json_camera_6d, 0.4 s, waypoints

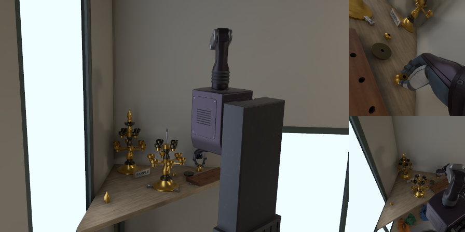R 139 266 2038, -2 98 20, -96 -8 28, 14, tips 12 24 105, 20 50 105, 5 50 105, -8 34 53, -17 33 49. Base. Camera 704, 2 -98 -20
{"arm": {"position": [0.139, 0.266, 2.038], "rotation": [-0.287, 0.187, -0.940, -0.958, -0.080, 0.276], "gripper": 0.014, "thumb": [0.012, 0.024, 0.105], "index": [0.020, 0.050, 0.105], "middle": [0.005, 0.050, 0.105], "ring": [-0.008, 0.034, 0.053], "little": [-0.017, 0.033, 0.049]}, "base": [0.000, 0.000, 0.000]}

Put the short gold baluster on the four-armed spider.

{"arm": {"position": [0.139, 0.234, 2.032], "rotation": [-0.287, 0.187, -0.940, -0.958, -0.080, 0.276], "gripper": 0.000, "thumb": [0.014, 0.034, 0.101], "index": [0.019, 0.044, 0.104], "middle": [0.005, 0.046, 0.103], "ring": [-0.008, 0.034, 0.051], "little": [-0.017, 0.033, 0.046]}, "base": [0.000, 0.000, 0.000]}
